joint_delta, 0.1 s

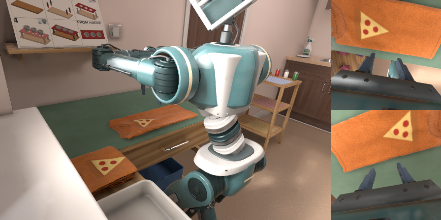R joints 89 10 -88 81 89 -92 -110, 472 14 140, -1 0 -100, -1 100 0, 60. L joints 91 19 -92 118 90 -89 99, 323 15 138, 0 1 -100, 0 -100 -1, 60. Torso joints 354. Base. Camera -465 638 516, 72 -57 -39, -60 -80 7

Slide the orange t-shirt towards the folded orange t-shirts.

R514495488499515512482500 L506488504501504496533500 T497 B500500500
